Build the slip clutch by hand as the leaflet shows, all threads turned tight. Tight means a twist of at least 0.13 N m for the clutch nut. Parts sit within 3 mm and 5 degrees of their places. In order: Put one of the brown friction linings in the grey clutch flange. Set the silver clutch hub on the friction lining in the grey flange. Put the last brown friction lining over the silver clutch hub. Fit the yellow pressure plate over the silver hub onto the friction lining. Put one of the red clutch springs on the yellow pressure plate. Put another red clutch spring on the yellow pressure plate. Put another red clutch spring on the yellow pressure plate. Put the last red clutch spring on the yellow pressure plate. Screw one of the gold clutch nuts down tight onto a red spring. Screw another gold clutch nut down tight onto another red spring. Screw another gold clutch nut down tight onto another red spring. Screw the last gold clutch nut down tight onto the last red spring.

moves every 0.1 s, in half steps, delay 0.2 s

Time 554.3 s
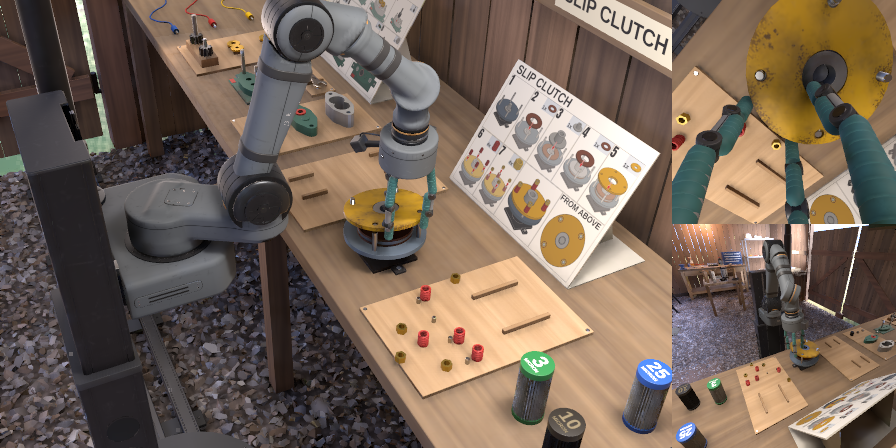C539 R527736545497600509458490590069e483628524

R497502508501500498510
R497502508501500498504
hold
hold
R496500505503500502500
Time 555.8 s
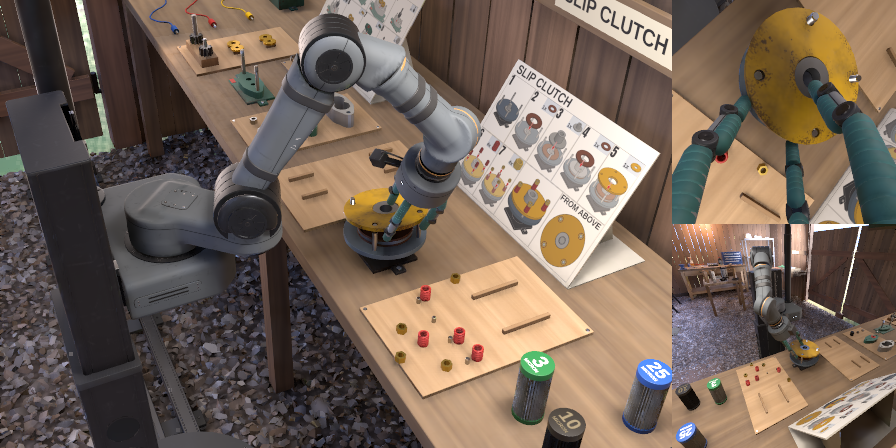C539 R527736546477585548464447577073e499635509

R498504503515500506500
hold
hold
R503502492500502500471
R505504486
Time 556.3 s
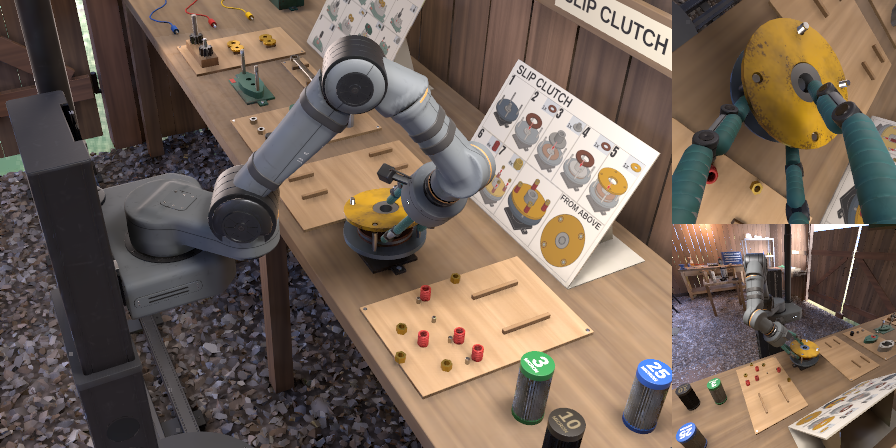C539 R527737546473577558467436570073e504639505

R506504485500500500500
R507506490
R504510495
R501516498
R500522497
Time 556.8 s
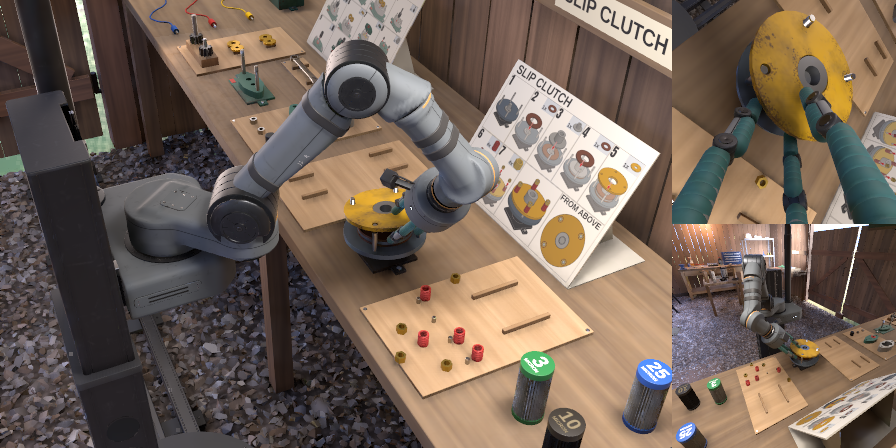C539 R528738544473576559468435569045e506641504

R500530497
R501536498
R501520506
R498506503
hold
